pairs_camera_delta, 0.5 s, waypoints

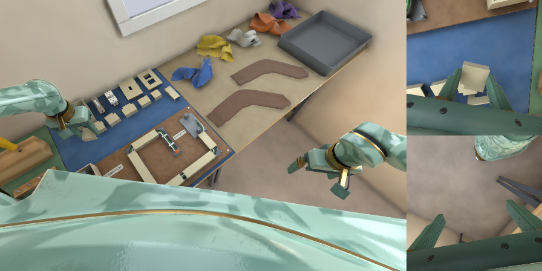R 330 113 538, 0 46 89, -99 -12 6, 110. L -424 -10 642, -1 45 89, -97 22 -12, 45. Base. Camera 645, 0 -45 -89

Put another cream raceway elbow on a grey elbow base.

R: position x=+0 y=+0 z=+0 rotation rx=+0.3 ry=+0.1 rz=-0.1 | L: position x=+110 y=+19 z=-17 rotation rx=-0.3 ry=+20.1 rz=+39.2 grip=-10 | base forward=+0 left=+0 turn_left=+0.0
